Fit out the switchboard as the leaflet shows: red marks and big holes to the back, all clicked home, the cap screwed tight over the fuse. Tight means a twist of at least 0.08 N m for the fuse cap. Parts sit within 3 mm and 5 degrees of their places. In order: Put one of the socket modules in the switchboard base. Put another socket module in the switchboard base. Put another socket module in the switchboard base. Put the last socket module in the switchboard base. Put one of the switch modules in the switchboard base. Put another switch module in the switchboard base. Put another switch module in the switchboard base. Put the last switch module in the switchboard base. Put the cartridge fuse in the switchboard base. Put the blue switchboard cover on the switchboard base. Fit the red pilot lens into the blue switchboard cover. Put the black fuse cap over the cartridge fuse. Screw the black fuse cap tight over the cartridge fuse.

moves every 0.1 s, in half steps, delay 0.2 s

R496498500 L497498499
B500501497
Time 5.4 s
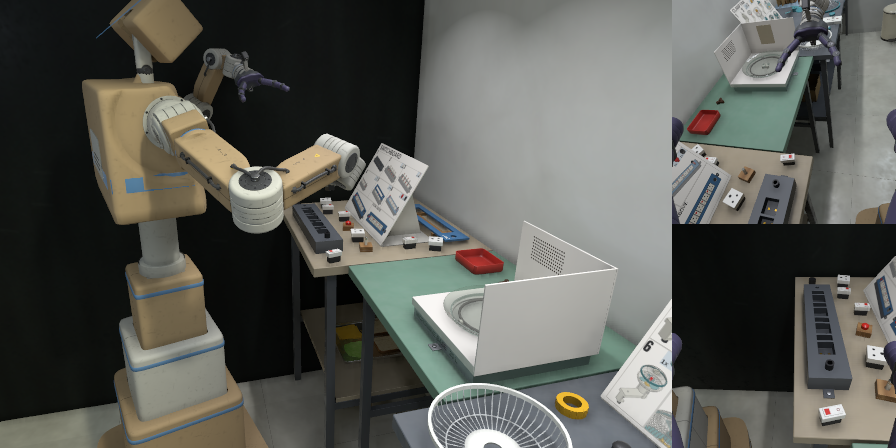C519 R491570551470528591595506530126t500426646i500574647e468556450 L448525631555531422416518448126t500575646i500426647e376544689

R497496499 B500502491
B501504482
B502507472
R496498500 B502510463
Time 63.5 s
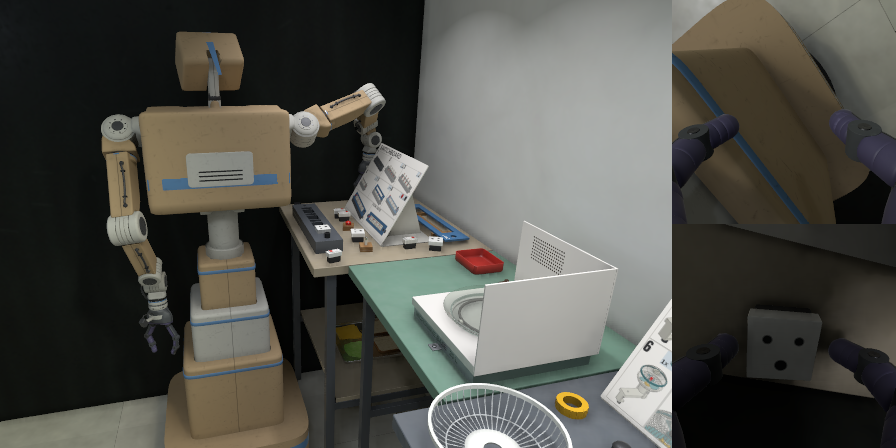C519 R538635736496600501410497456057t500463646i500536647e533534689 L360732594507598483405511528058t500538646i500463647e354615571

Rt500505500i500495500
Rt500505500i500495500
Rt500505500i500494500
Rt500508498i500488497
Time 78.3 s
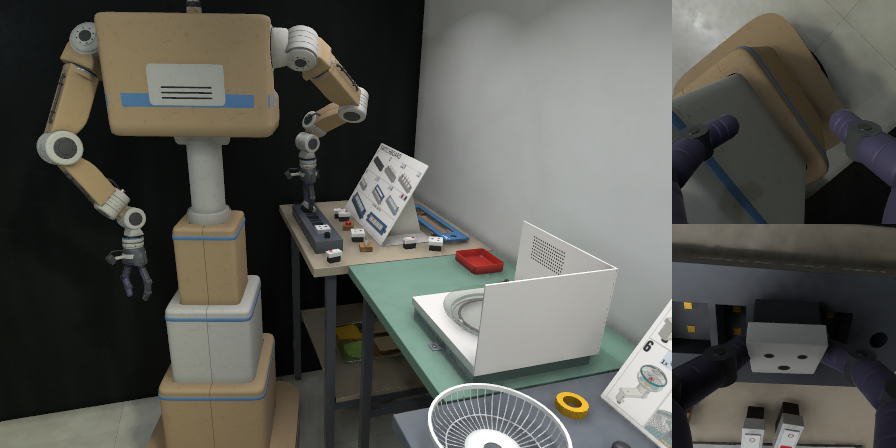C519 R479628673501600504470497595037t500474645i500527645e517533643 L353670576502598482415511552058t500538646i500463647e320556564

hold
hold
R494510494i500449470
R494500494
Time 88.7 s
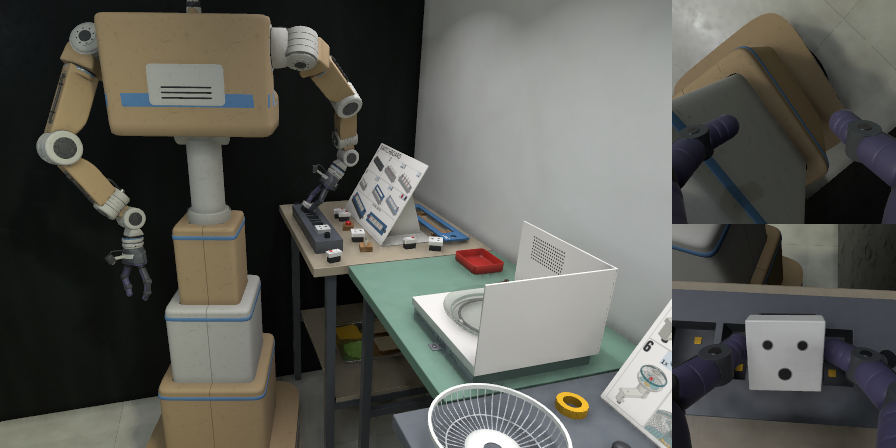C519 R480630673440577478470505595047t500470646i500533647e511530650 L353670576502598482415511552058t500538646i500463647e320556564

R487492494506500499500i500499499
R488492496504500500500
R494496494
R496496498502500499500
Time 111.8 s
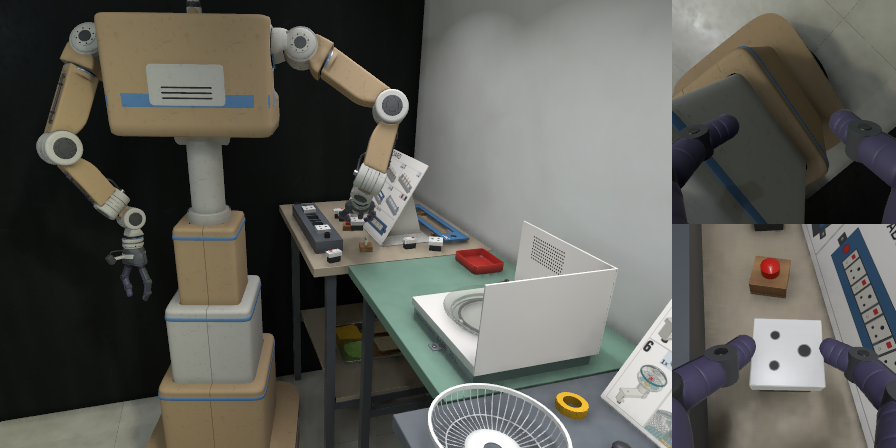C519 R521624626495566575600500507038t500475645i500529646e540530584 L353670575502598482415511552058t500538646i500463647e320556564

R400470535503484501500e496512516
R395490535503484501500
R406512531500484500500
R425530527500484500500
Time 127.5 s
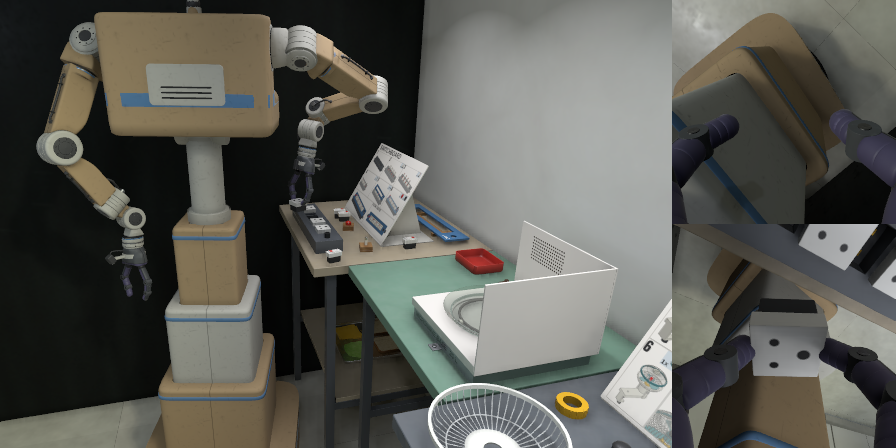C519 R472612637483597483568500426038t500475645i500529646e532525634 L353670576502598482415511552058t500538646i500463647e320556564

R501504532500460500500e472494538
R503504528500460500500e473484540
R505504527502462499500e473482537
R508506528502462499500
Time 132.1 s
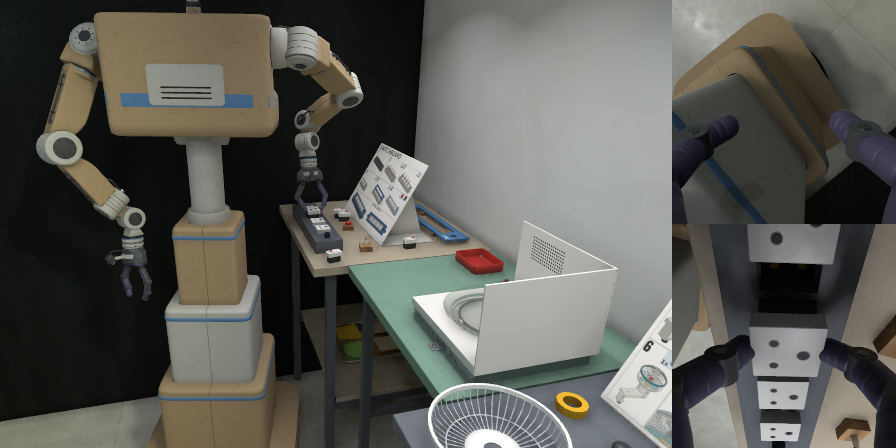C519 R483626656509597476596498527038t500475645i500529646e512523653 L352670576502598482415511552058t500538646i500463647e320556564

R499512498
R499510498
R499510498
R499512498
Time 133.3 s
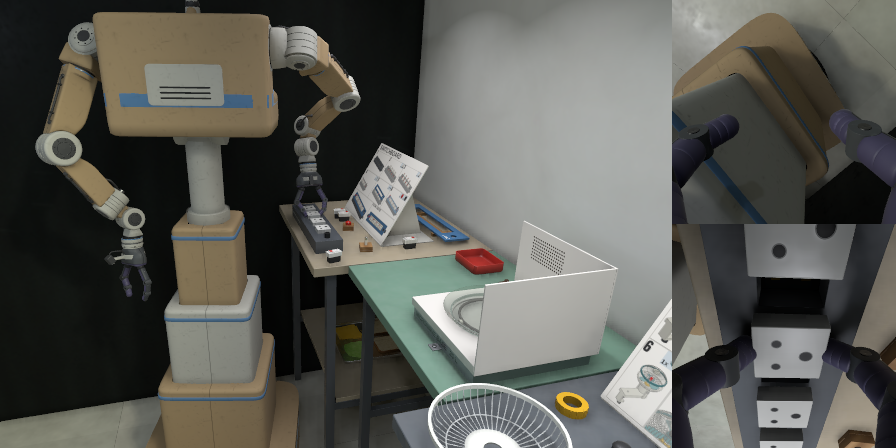C519 R483630656509597476596498527038t500476644i500530646e510526653 L352670575502598482415511552058t500538646i500463647e320556564

R500492500
hold
hold
hold
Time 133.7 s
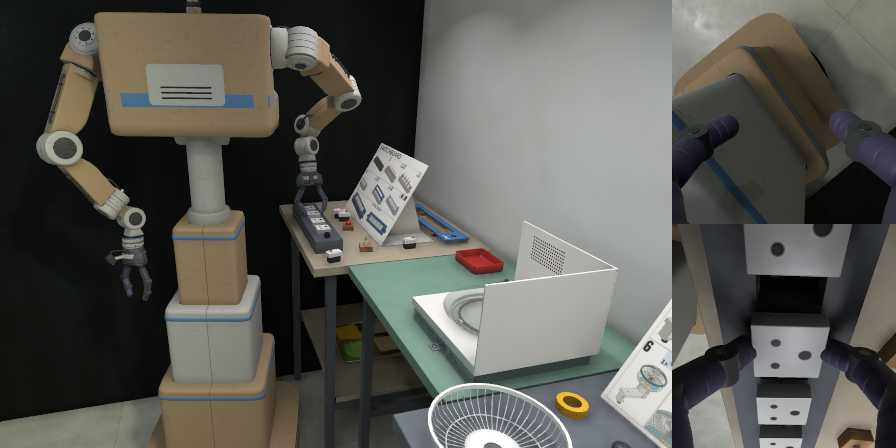C519 R483629656509597476596498527038t500475645i500530646e511525653 L353670576502598482415511552058t500538646i500463647e320556564

R500500500
R499502498
R499504498
R500504500
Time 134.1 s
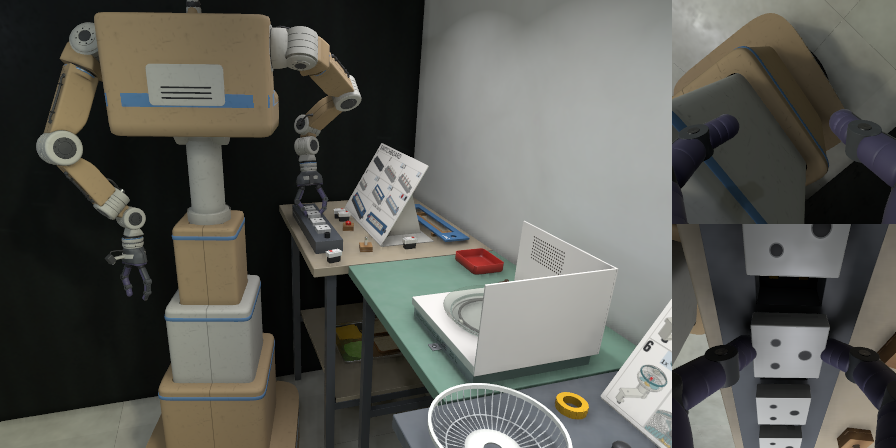C519 R483630656509597476596498527038t500475645i500530646e511525653 L353670576502598482415511552058t500538646i500463647e320556564

R500504500
hold
hold
R500500500t500519493i500468489
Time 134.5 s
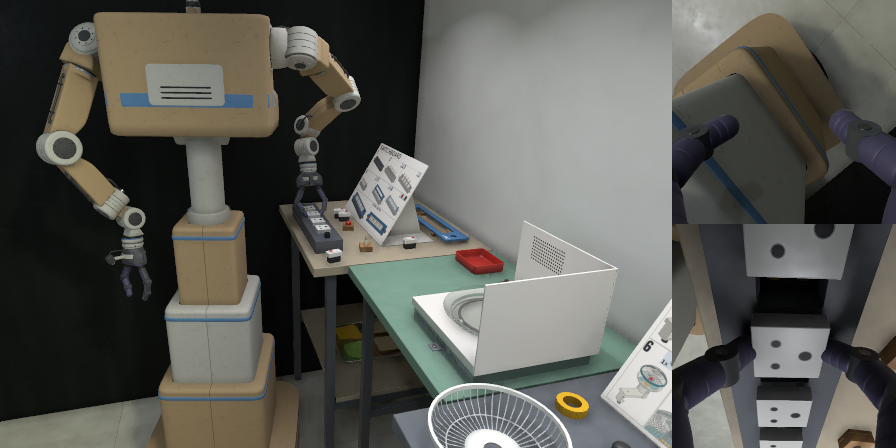C519 R483630656509597476596498527038t500476644i500530646e510526653 L352670575502598482415511552058t500538646i500463647e320556564

R500496500t500499500i500499500
R499494498t500498500i500502500
R499492498t500497500i500504500
R499492498
hold
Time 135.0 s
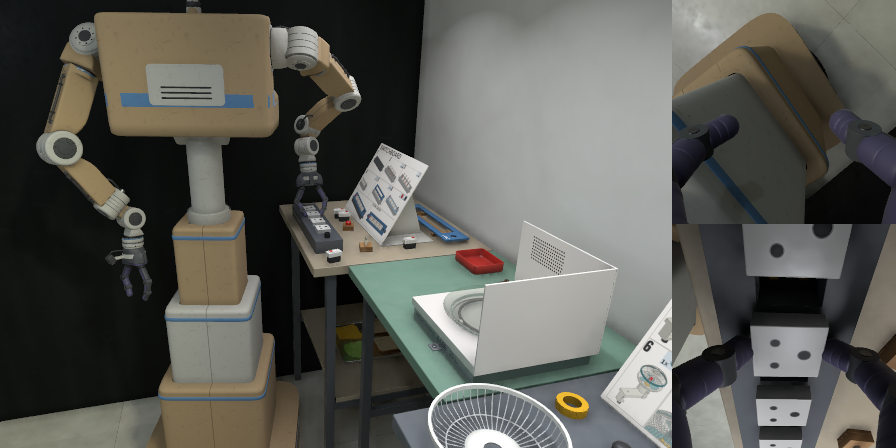C519 R483630656509597477596498527042t500473645i500531646e510525653 L353670576502598482415511552058t500538646i500463647e320556564

Rt500498500i500499500
Rt500497501i500499500
Rt500503501i500495500
Rt500503501
Ri500495500
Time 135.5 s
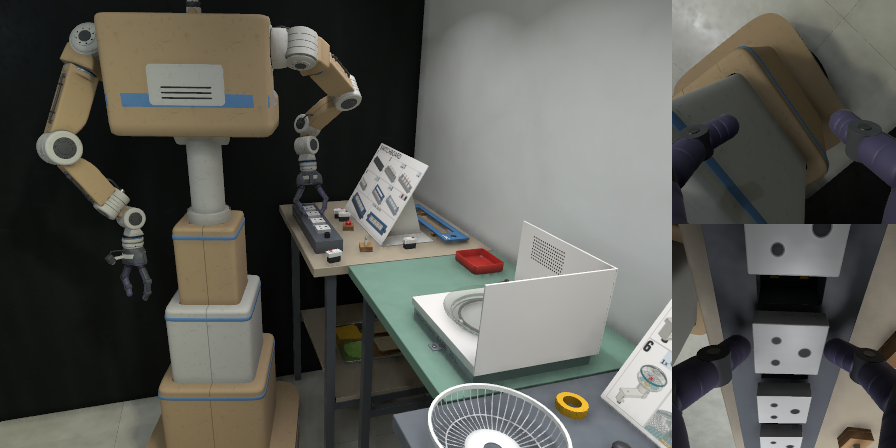C519 R483629656509597477596498527047t500470645i500533646e511525653 L353670576502598482415511552058t500538646i500463647e320556564

Rt500501500i500499500
Rt500515496i500477494
Rt500529488i500458481
Rt500538480i500447468
Ri500448469
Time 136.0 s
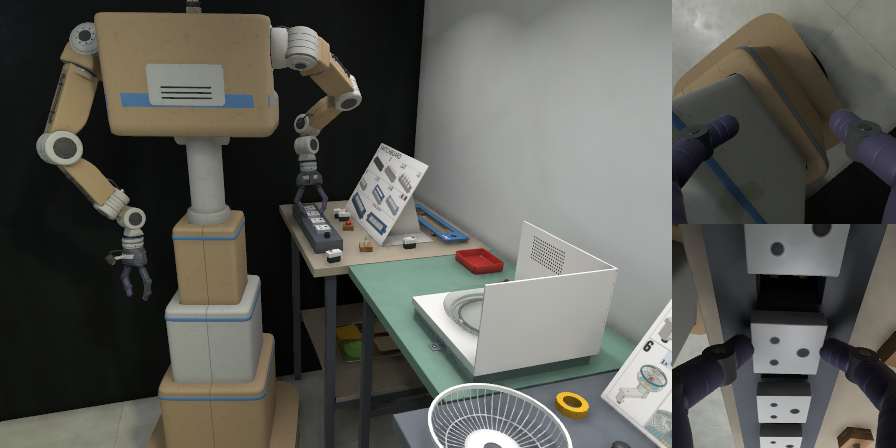C519 R483629656509597477596498527040t500474646i500530647e511525653 L353670576502598482415511552058t500538646i500463647e320556564

Rt500537480i500447468
Rt500537481
Ri500446468
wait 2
R499500498
R499502498
R499506498
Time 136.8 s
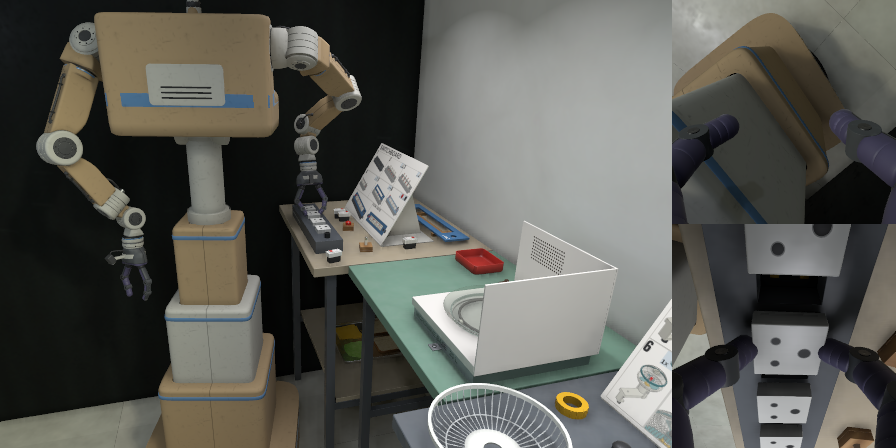C519 R483629656509597477596498527038t500475645i500529646e511525653 L353670576502598482415511552058t500538646i500463647e320556564

R501510497
R501516497
R501520497
hold
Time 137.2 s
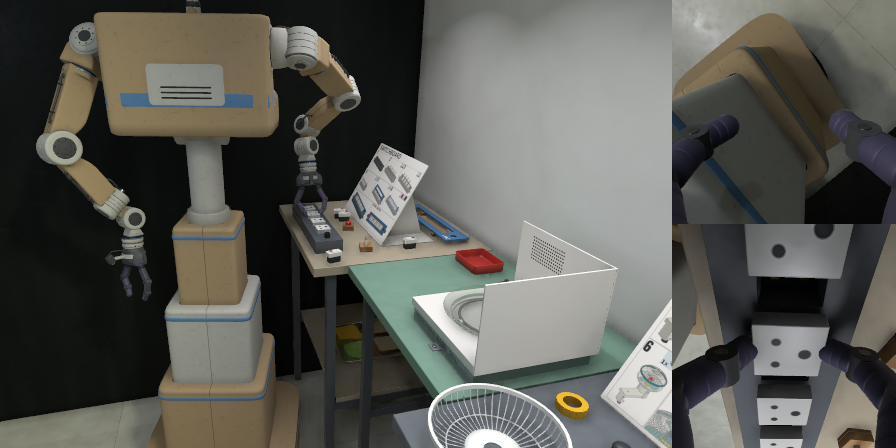C519 R483630656509597476596498527038t500476645i500530646e510525653 L352670575502598482415511552058t500538646i500463647e320556564

hold
R502506499
R502498499
R502494499500500500500
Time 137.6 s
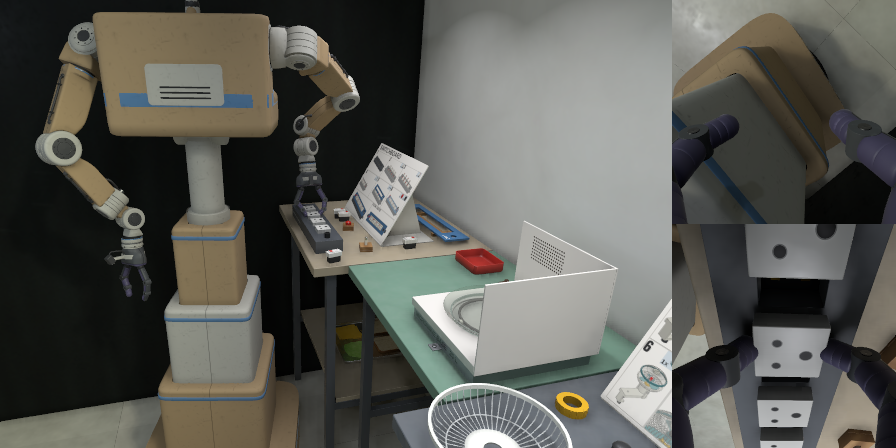C519 R483630656509597477596497527038t500476644i500530646e510526653 L352670575502598482415511552058t500538646i500463647e320556564

R502490499
hold
R499492498
hold
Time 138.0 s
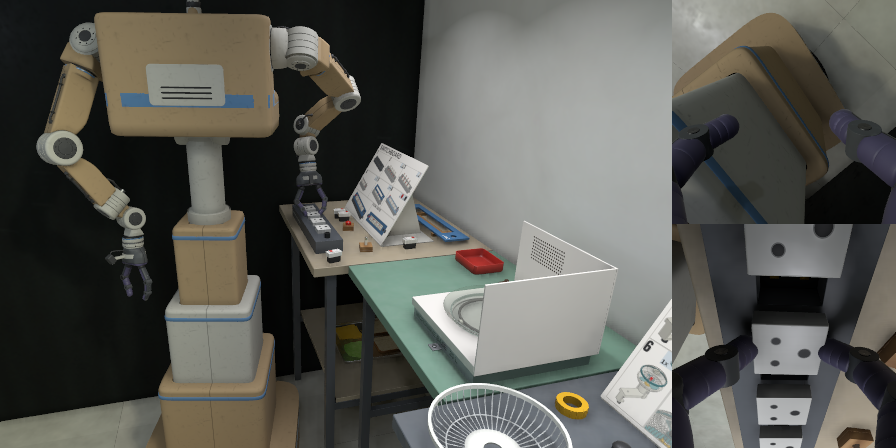C519 R483629656510597476596497527038t500475645i500529646e510525653 L353670576502598482415511552058t500538646i500463647e320556564

hold
Rt500520493i500469489
Rt500499500i500499500
Rt500498500i500502500
Rt500496500i500504500
R499494498t500491500i500507500
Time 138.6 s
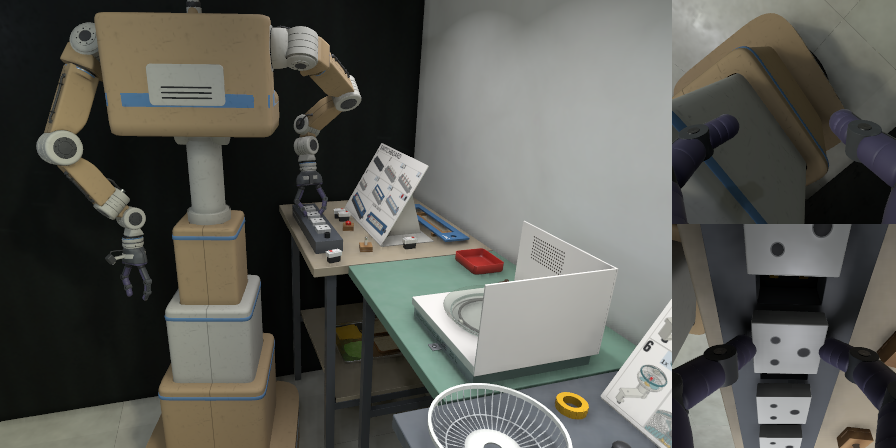C519 R483629656509597477596497527041t500473645i500531647e510525653 L353670576502598482415511552058t500538646i500463647e320556564

Rt500489500i500508500
Rt500493501i500504500
Ri500501500
R499492498i500499500
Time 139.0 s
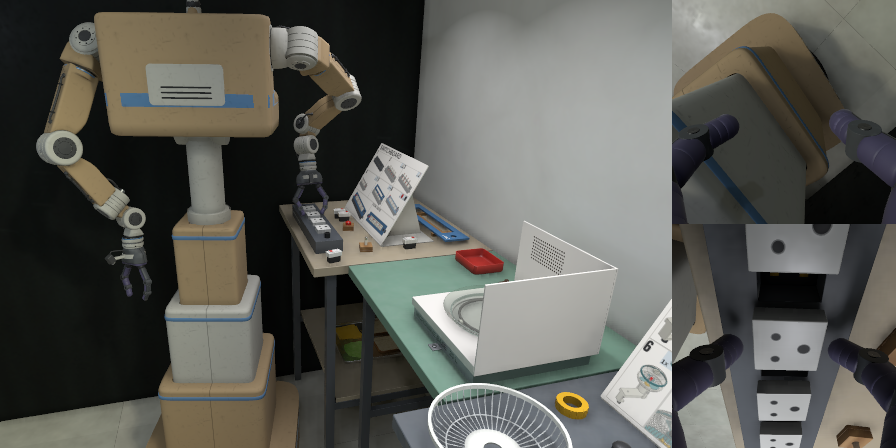C519 R483629656509597476596497527058t500464645i500538647e511525653 L353670576502598482415511552058t500538646i500463647e320556564

R499482498
R502468503503502501500i500499500
R507456515508504502500
R513454534514504503500
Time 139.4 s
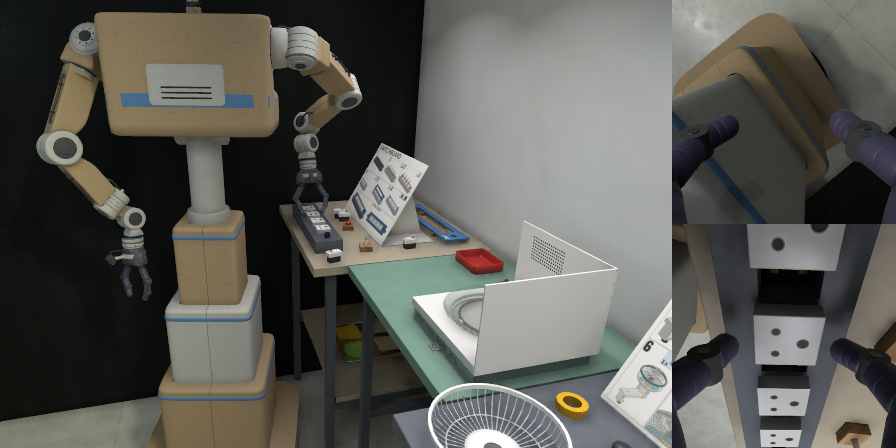C519 R483626656509597477596497527059t500463646i500538647e511524653 L353670576502598482415511552058t500538646i500463647e320556564

R520460560519506507500
R526474578519508507500
R529486587519508505500
R530496596519508505500
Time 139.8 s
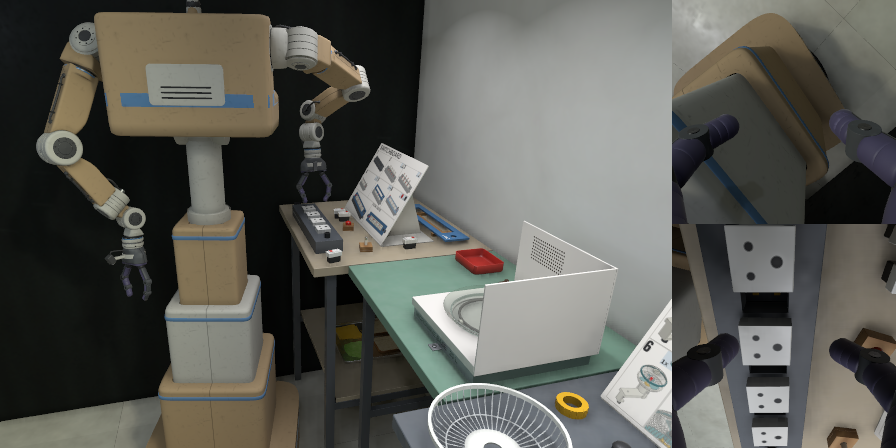C519 R486618666505599487597498523058t500463646i500537647e518518652 L353670576502598482415511552058t500538646i500463647e320556564

R530504596519508505500
R530516592521508504500
R526530582524508504500
R523534561521506504500
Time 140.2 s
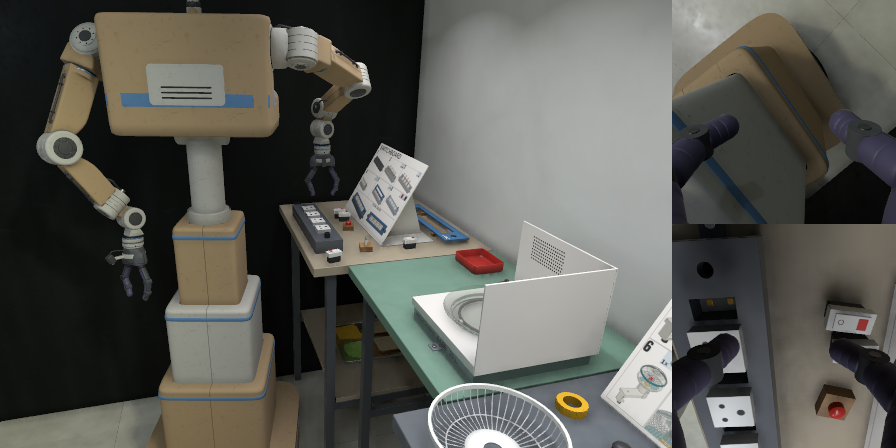C519 R493619686501600500599499517058t500463646i500537647e519515653 L353670576502598482415511552058t500538646i500463647e320556564

R513530537517506501500
R506522517513504502500
hold
hold
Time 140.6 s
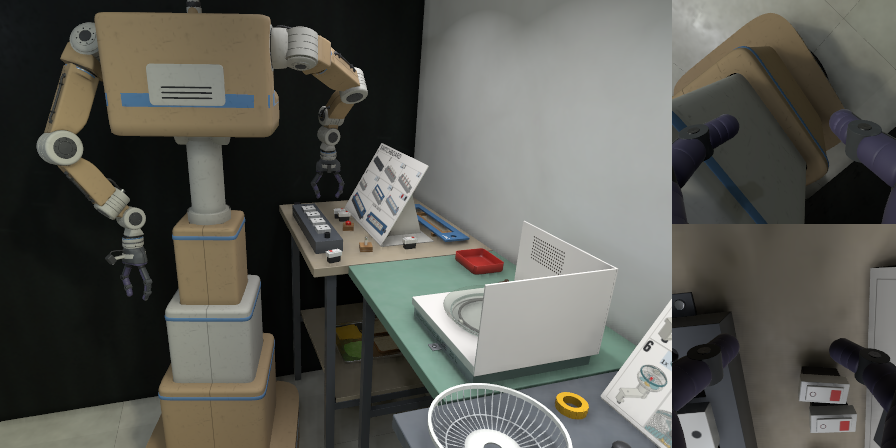C519 R496625698499599512599500512058t500463646i500537647e516519653 L353670576502598482415511552058t500538646i500463647e320556564

hold
R510494482507502500500
R525490464514502501500
R544490441524502502500
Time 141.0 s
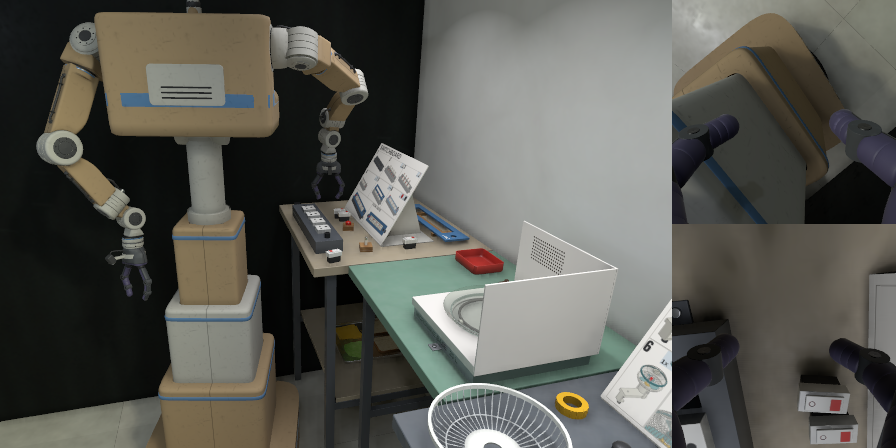C519 R497626699498599514599500512058t500463646i500537647e516520652 L353670576502598482415511552058t500538646i500463647e320556564

R553494429530504503500
R543502439528504504500
R524508462521502504500
R509508483
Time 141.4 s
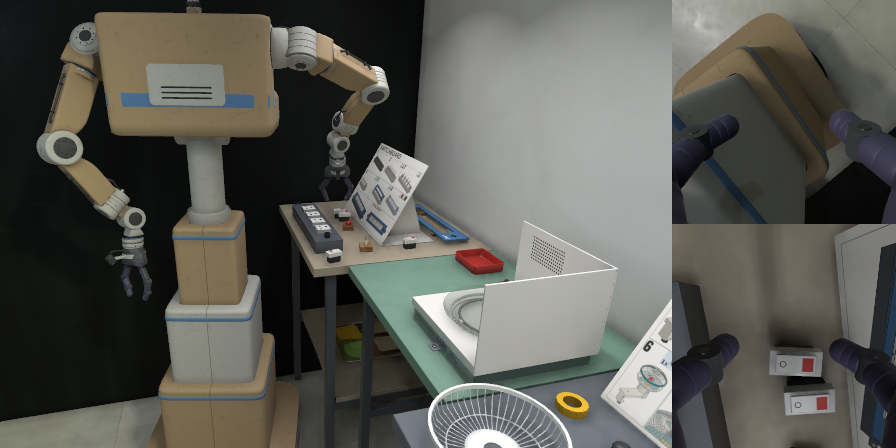C519 R506625687498595531600499509058t500463646i500537647e532518639 L353670575502598482415511552058t500538646i500463647e320556564

hold
R499498498
hold
hold
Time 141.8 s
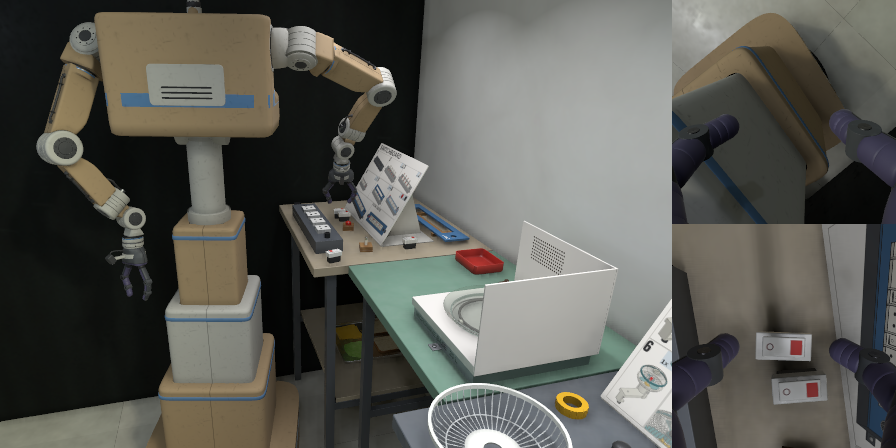C519 R508627685497593537600500509058t500463646i500537647e537519632 L353670576502598482415511552058t500538646i500463647e320556564

R498502497
R498508497
R498516497
R500522496
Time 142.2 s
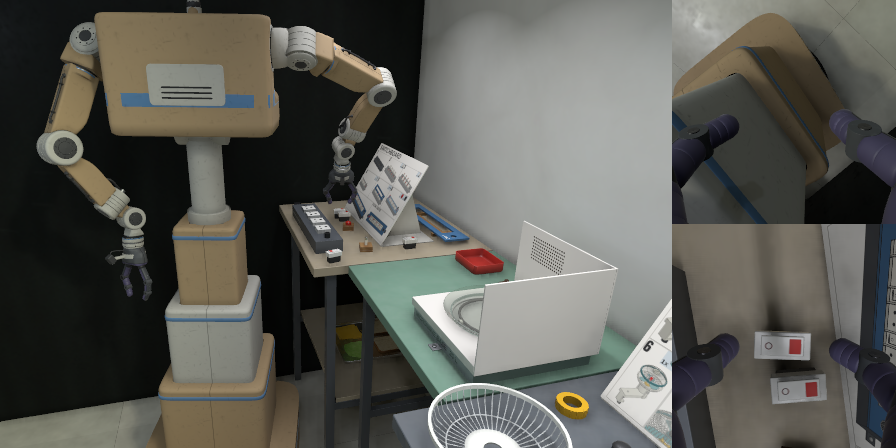C519 R508627684497593537600500509058t500463646i500537647e537519632 L353670576502598482415511552058t500538646i500463647e320556564

R500526496
R498524497503500501500
R498518497
R498512497
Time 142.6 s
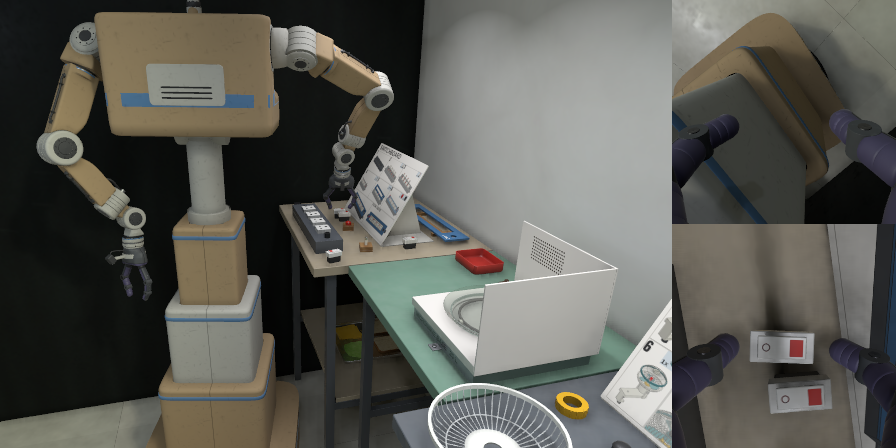C519 R508633684497593537600500509058t500463646i500537647e535522632 L353670576502598482415511552058t500538646i500463647e320556564

R499504498
hold
hold
Rt500505500i500495500
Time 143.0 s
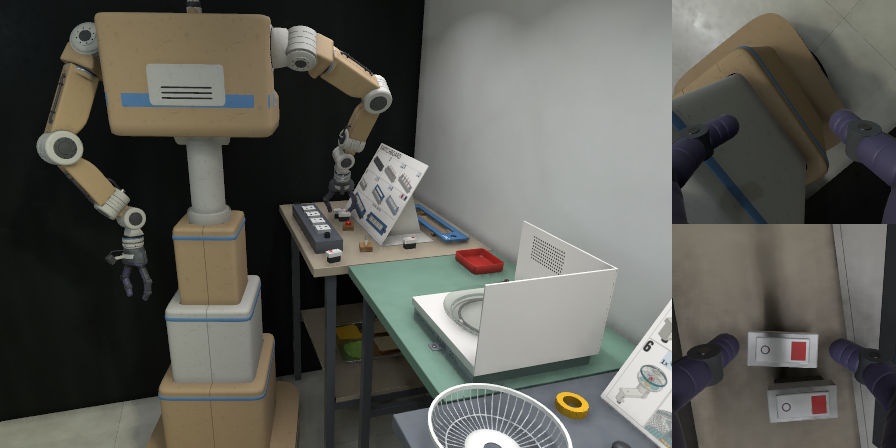C519 R508635684497592538600500509058t500463646i500537647e533524632 L353670576502598482415511552058t500538646i500463647e320556564

hold
Rt500505500i500495500
Rt500506500i500495500
Rt500506500i500495500
Rt500506500i500495500
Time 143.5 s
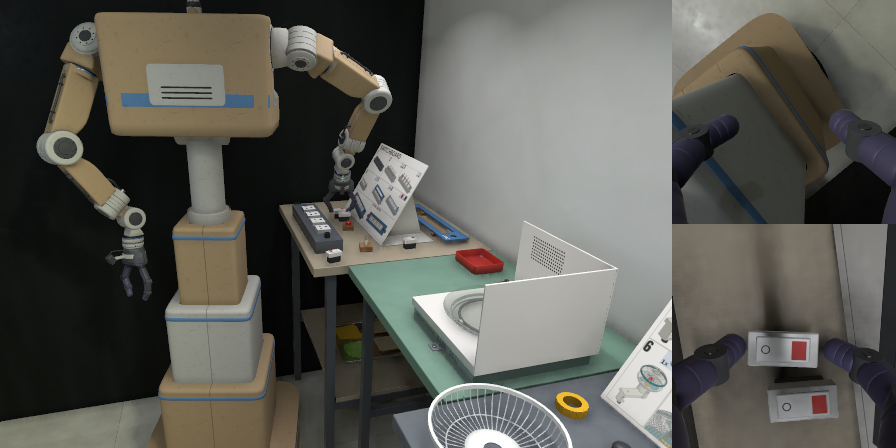C519 R508635684497592538600500509049t500468646i500533647e533524632 L353670576502598482415511552058t500538646i500463647e320556564

Rt500501500i500499500
Rt500515495i500478493
Rt500529488i500458481
Rt500539479i500446467
Rt500538480i500447468
R496488498i500447468
R496474498
